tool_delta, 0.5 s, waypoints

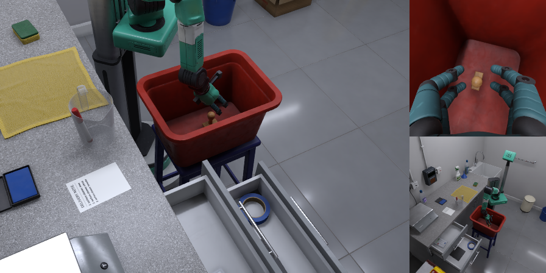R 96 1166 1130, 35 87 35, 71 0 -71, 48, tips 19 -32 146, 18 32 146, -18 32 146, -18 -32 147. Camera 1911, 4 77 64, 100 -5 0

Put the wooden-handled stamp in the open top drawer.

R477497547499501502500t500500500i500500500m500500500r500500500
